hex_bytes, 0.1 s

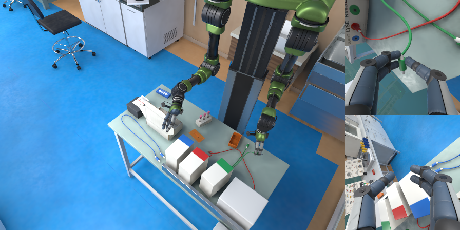R -33 1053 779, -40 63 -67, -26 62 74, 30, tips 0 -24 145, 12 24 147, -12 23 147. L 512 1251 744, -9 84 -53, 21 54 81, 7, tips 0 13 143, 12 -11 145, -12 -12 146. Base. Camera 2206, 0 77 64, 100 0 0

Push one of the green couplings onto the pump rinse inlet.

800800800800800800C228008008008008008008008008007FD7BF81283E82A8DDFFF800800800800800800800800800800800800
